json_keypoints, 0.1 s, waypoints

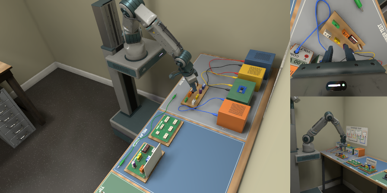R 539 -72 107, 16 21 -96, -80 60 0, 34. Camera 977 -909 948, -52 52 -68, 78 61 -13
{"arm": {"points": [519.8, -97.7, 222.3, 560.9, -88.8, 106.7, 517.5, -56.0, 106.5]}}

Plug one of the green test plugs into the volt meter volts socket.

{"arm": {"points": [485.5, -117.7, 217.2, 522.9, -98.5, 101.6, 472.4, -78.1, 101.5]}}
